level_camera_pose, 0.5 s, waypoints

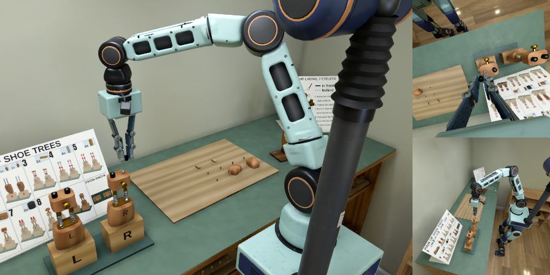R -212 486 815, 0 100 0, -80 0 -61, 14. Base. Camera 811, 1 47 88, 100 -3 0
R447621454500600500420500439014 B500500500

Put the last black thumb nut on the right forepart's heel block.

R445620451500600499420499440000
